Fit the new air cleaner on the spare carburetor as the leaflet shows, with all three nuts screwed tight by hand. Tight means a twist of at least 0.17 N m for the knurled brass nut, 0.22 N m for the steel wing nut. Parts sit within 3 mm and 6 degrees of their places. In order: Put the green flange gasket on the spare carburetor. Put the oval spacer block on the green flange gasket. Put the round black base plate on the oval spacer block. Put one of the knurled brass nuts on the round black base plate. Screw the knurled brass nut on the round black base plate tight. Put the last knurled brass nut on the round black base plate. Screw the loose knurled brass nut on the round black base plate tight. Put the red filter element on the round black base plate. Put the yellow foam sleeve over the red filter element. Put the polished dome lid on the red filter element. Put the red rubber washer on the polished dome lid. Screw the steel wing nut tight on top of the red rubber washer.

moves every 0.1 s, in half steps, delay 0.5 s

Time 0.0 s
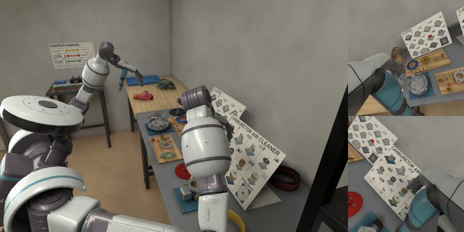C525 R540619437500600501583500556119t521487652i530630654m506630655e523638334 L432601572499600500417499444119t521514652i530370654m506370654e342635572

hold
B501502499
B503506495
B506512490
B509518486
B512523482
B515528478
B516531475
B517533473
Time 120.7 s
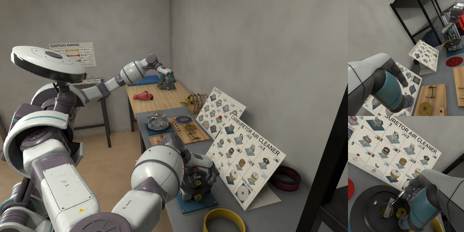C525 R530660426511599502597489521047t517522654i534589654m509589655e470594308 L493617612529593475430538561012t522465653i523419655m509446592e366624616

R502498443t498499500
R526500462t497497500
R537502492t497496500
R522502510
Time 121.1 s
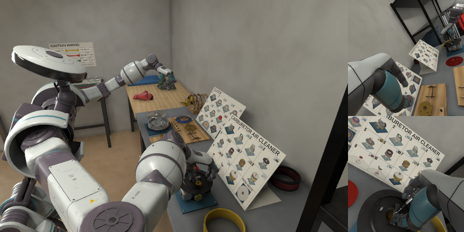C525 R528660430511599502597489521040t525529653i534589654m509589655e471594309 L493618613529593475430538561012t522465653i523419655m509446592e366624616

R499500514
R488500516
R487502521
R493502527t505502501
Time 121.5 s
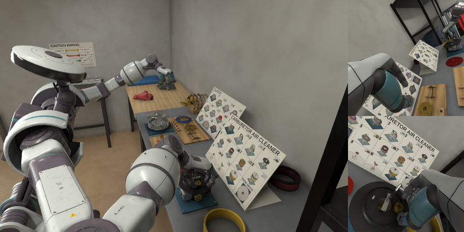C525 R530660421511599502597488521040t523529653i534589654m509589655e465596304 L493617612529592475430538561012t522465653i523419655m509446592e366624616

R501500530t506503501e526486522
R507500528t507505500
R506500522t506509500
R488502507t503510499
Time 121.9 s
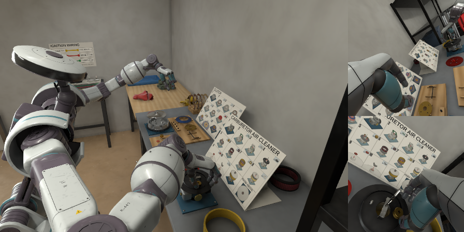C525 R530660424511599502597489521044t518525653i534589654m509589655e467596306 L493617612529593475430538561012t522465653i523419655m509446592e366624616

R472500488t501508499
R480500461t500504499
R502498443t498499500
R525500460t497496500
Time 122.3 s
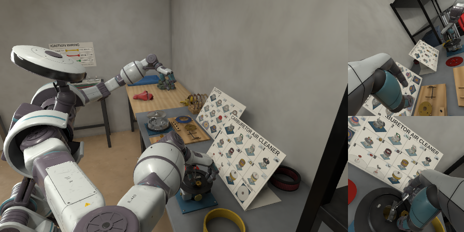C525 R530660429511599502597489521047t523522654i534589654m509589655e472594310 L493617613529593475430538561012t522465653i523419655m509446592e366624616

R536502491
R522502510
R500500516
R488500519
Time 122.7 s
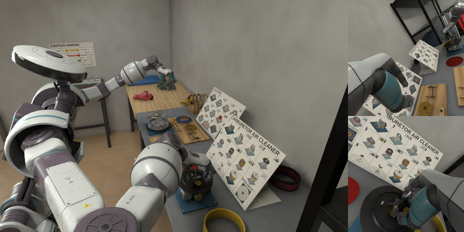C525 R527660424511599502597488521038t525531653i534589654m509589655e465596304 L493618613529592475430538561012t522465653i523419655m509446592e366624616

R485500522
R492500526t506502501
R500500528t507503501e525486520
R507502528t508505500
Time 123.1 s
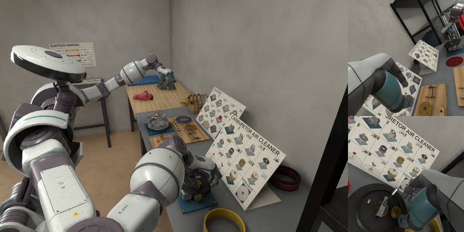C525 R532660422511599502597489521043t518525653i534589654m509589655e466596305 L493618613529593475430538561012t522465653i523419655m509446592e366624616

R507500524t506508499
R490500506t503509499
R471500487
R480500461t500503500
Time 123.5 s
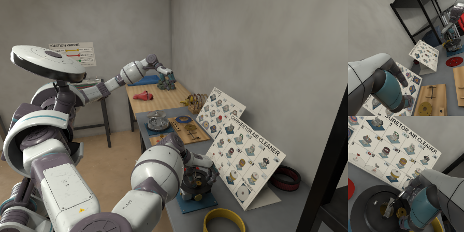C525 R529660426511599502597489521047t518522654i534589654m509589655e470594308 L493617612529593475430538561012t522465653i523419655m509446592e366624616

R502498443t497498500
R525500463
R536502491t497497500
R522502510
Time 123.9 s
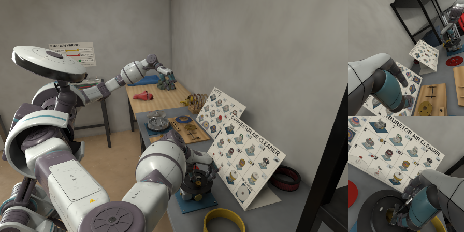C525 R529660430511599502597489521040t525529653i534589654m509589655e471594309 L493618613529593475430538561012t522465653i523419655m509446592e366625616

R499500514t499499500
R489502518
R487502521t504501500
R492502526
